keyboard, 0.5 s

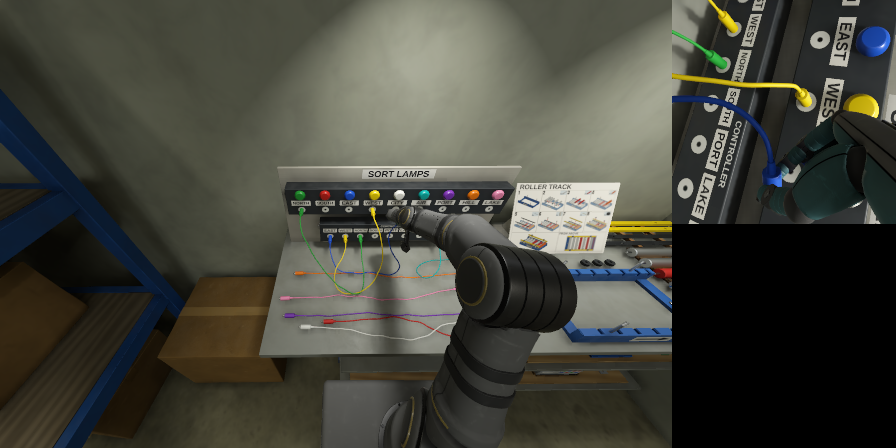R 224 507 583, 52 71 48, -68 1 73, 3, tips 14 29 104, 13 50 105, 6 38 52. Base. Head 0 42. Camera 741, 0 66 75, 100 0 0

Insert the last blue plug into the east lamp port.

> a76 r21 s1 q20 x3 thumb 0 3 -3 index 0 -4 -3
